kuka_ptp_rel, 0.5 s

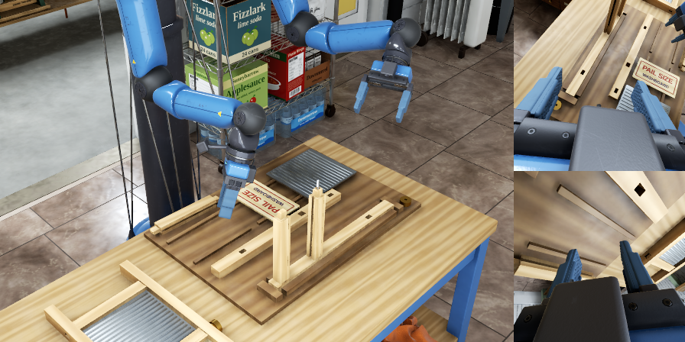R joints -1 1 98 -24 -99 -48, 438 -299 95, -2 -41 -91, 71 -65 28, 53. L joints 3 23 86 52 -92 -68, 611 66 261, 20 -77 -60, -97 -25 1, 94. Torso joints 745. Base. Camera 1328 -1192 1055, -55 62 -56, 75 66 -1

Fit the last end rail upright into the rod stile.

R: PTP_REL {A1 -3.10, A2 -6.30, A3 1.58, A4 -10.80, A5 -1.73, A6 -14.14}
